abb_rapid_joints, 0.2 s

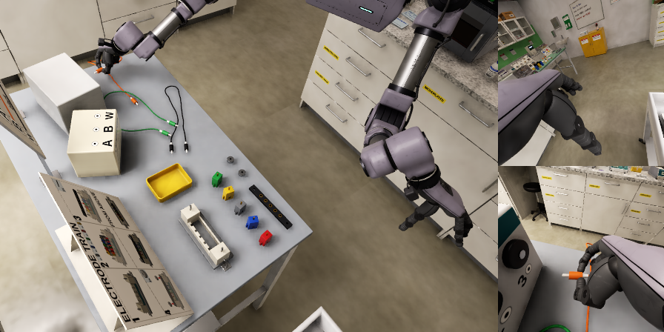R joints -12 45 66 8 -53 136, 312 -739 45, 45 -10 -89, -49 -86 -15, 2, tips 14 33 108, 22 55 110, 5 45 63, -12 43 56, -28 40 51. L joints 28 3 94 -49 -109 83, 513 424 324, 21 20 -96, 22 -96 -16, 96, tips 15 12 123, 26 -105 124, 5 -106 125, -16 -106 122, -40 -102 103. Torso joints 655. Base. Camera 1057 148 1012, -56 -18 -81, -47 87 13
T_ROB_R: MoveAbsJ [-12.2,44.7,66.2,8.0,-53.0,135.8], vmax, fine, tool0;
T_ROB_R: g_MoveTo 1.6;
T_ROB_R: Set_thumb [14.2,33.3,108.2];
T_ROB_R: Set_index [21.6,55.1,109.6];
T_ROB_R: Set_middle [5.0,44.6,63.1];
T_ROB_R: Set_ring [-11.8,43.1,56.3];
T_ROB_R: Set_little [-27.7,40.0,51.2];
T_ROB_L: MoveAbsJ [28.3,3.1,94.1,-48.5,-109.4,82.8], vmax, fine, tool0;
T_ROB_L: g_MoveTo 96.0;
T_ROB_L: Set_thumb [15.0,12.0,123.1];
T_ROB_L: Set_index [25.9,-105.4,124.4];
T_ROB_L: Set_middle [5.0,-106.2,125.3];
T_ROB_L: Set_ring [-16.1,-106.4,121.7];
T_ROB_L: Set_little [-39.7,-102.0,103.2];
Set_torso [655.0];
Set_base [0.0,0.0,0.0];

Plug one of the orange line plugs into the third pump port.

T_ROB_R: MoveAbsJ [-11.0,44.3,65.3,7.5,-54.4,136.2], vmax, fine, tool0;
T_ROB_R: g_MoveTo 0.0;
T_ROB_R: Set_thumb [16.8,42.3,104.3];
T_ROB_R: Set_index [20.6,46.9,105.0];
T_ROB_R: Set_middle [5.0,44.7,63.9];
T_ROB_R: Set_ring [-11.7,43.1,55.8];
T_ROB_R: Set_little [-27.5,40.1,51.1];
